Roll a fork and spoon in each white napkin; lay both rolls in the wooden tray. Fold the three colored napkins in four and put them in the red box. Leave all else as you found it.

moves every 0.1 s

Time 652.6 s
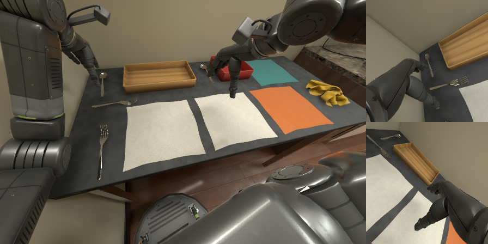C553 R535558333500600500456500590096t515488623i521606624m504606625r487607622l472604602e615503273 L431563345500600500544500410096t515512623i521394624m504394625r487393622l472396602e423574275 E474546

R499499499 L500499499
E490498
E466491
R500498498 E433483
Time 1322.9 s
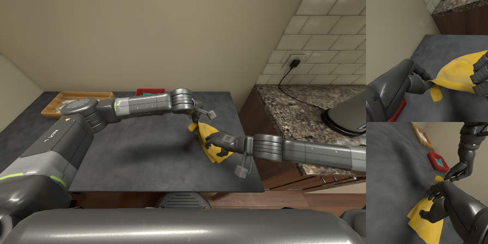C553 R534628305490599508424487564038t515521624i521573626m504573626r487574622l473575609e632568265 L517618342500600500450500413000t515462625i522449626m509449627r488453622l473451609e425575311 E500553

R495520498501496501500
R499523499
R499523499
R499515499
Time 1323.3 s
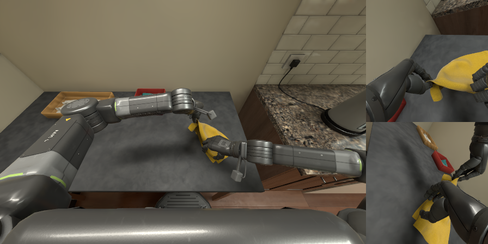C553 R533637305489599508422486561038t515521624i521573626m504573626r487574622l473575609e630572266 L517618342500600500450500413000t515462625i522449626m509449627r488453622l473451609e425575311 E500553

hold
R499500499
hold
hold
R498499499503496499500
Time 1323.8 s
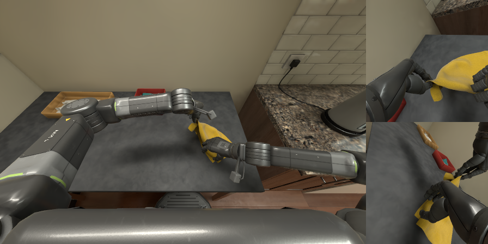C553 R533639305489599508422486561038t515521624i521573626m504573626r487574622l473575609e630573266 L517618342500600500450500413000t515462625i522449626m509449627r488453622l473451609e425575311 E500553

R497500498505493498500
R497501497508490497500
R497503497509489497500
R498505497507490498500
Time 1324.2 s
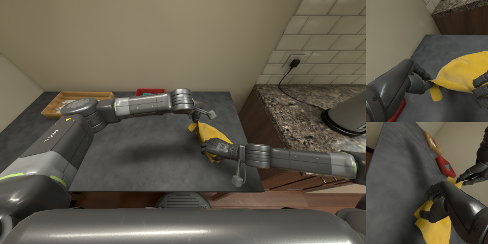C553 R532639305491598515416484552038t515521624i521573626m504573626r487574622l473575609e630573266 L517618342500600500450500413000t515462625i522449626m509449627r488453622l473451609e425575311 E500553

R499507498505493498500
R499508499
R499508499
R499505499
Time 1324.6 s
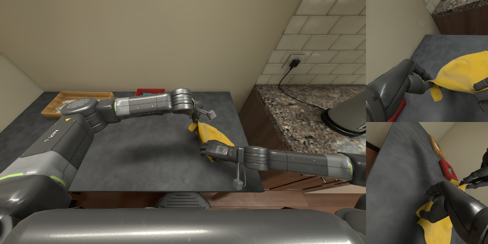C553 R532643305491598520412483544038t515521624i521573626m504573626r487574622l473575609e630575266 L517618342500600500450500413000t515462625i522449626m509449627r488453622l473451609e425575311 E500553

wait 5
R500499500
hold
hold
hold
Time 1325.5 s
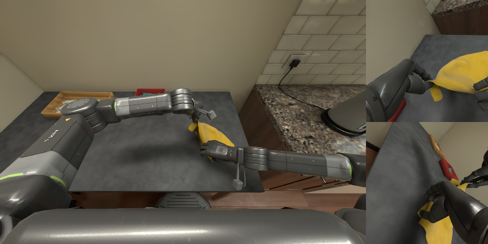C553 R533643305491598520412483544038t515521624i521573626m504573626r487574622l473575609e630575266 L517618342500600500450500413000t515462625i522449626m509449627r488453622l473451609e425575311 E500553

hold
R499500500
R499501500
hold
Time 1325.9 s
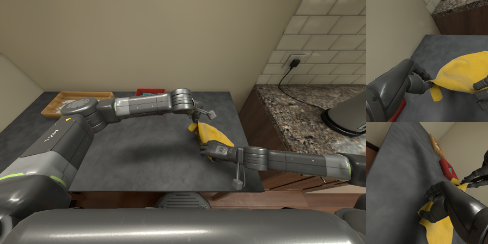C553 R533644305491598520412483544038t515521624i521573626m504573626r487574622l473575609e630575266 L517618342500600500450500413000t515462625i522449626m509449627r488453622l473451609e425575311 E500553

R499501499
R499501499
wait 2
R497501499t501499500
R494500499
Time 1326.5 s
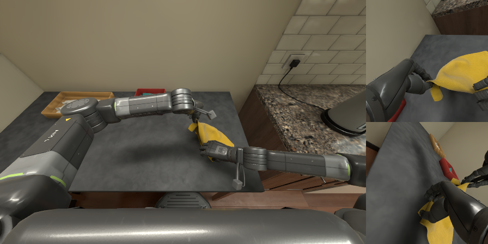C553 R532644305491598520412483544038t514521624i521573626m504573626r487574622l473575609e629575266 L517618342500600500450500413000t515462625i522449626m509449627r488453622l473451609e425575311 E500553

R490500498
R487500498
R485500497t502500501
R485499497
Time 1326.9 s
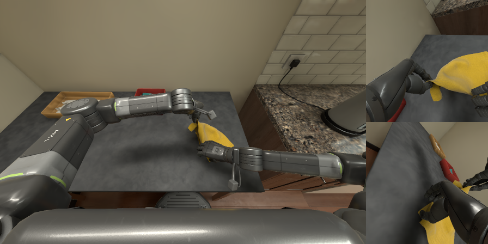C553 R529644305492598520412483544038t514520624i521573626m504573626r487574622l473575609e627578269 L517618342500600500450500413000t515462625i522449626m509449627r488453622l473451609e425575311 E500553

R484499497
R483500497t503501500
R483500497
R485499497
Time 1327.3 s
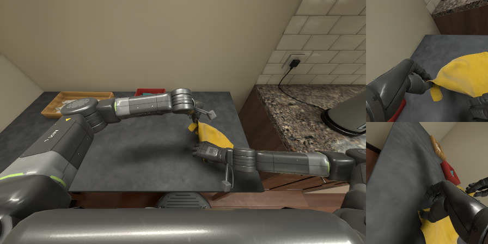C553 R522644304492598520412483544038t515520625i521573626m504573626r487574622l473575609e624583272 L517618342500600500450500413000t515462625i522449626m509449627r488453622l473451609e425575311 E500553

R486499497
R488499498
R491500498
Rt500500499
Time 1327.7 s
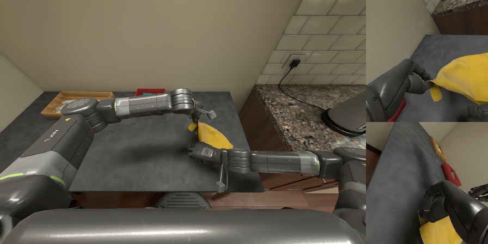C553 R518644303491598520412483544038t517521625i521573626m504573626r487574622l473575609e621586275 L517618342500600500450500413000t515462625i522449626m509449627r488453622l473451609e426575311 E500553

R498500499
Rt499500500
Rt499500500
R498499500t499500500
R496499502t499500500 L497499502
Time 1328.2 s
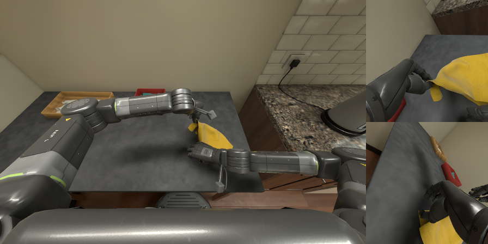C553 R518644303491598520412483544038t516521624i521573626m504573626r487574622l473575609e620586275 L517618342500600500450500413000t515462625i522449626m509449627r488453622l473451609e426575311 E500553

R492500504 L494499504
R490500505 L492499506
R489500505 L491500507
R488500506 L491500508
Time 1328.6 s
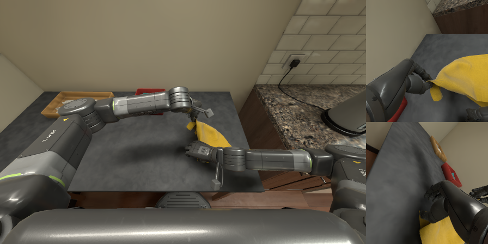C553 R515644305491598520412483544038t515521624i521573626m504573626r487574622l473575609e618588278 L515618344500600500450500413000t515462625i522449626m509449627r488453622l473451609e424575310 E500553

R487499507 L490499508
R485498508 L490499509
R485498508t501500501 L489498509
R484498508 L488498510
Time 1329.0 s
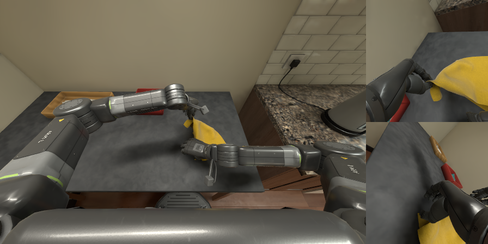C553 R510644308491598520412483544038t515521624i521573626m504573626r487574622l473575609e613590282 L511618348500600499450499413000t515462625i522449626m509449627r488453622l473451609e421574310 E500553

R483499509 L488498510
R483500509 L488498510
R484501509 L488498510
R484500508t500500499 L488498510
